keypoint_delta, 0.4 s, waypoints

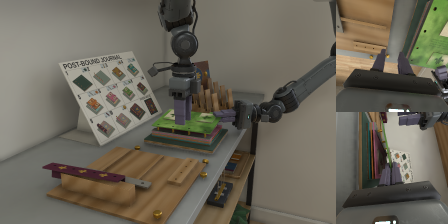R 169 325 998, -96 -1 -27, 3 -100 -7, 7. L 42 273 825, 0 100 0, 41 0 91, 36. Base. Camera 1220, 0 29 96, 100 1 0

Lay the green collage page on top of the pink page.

R500514501500491499500505500 L500500500 B500500500
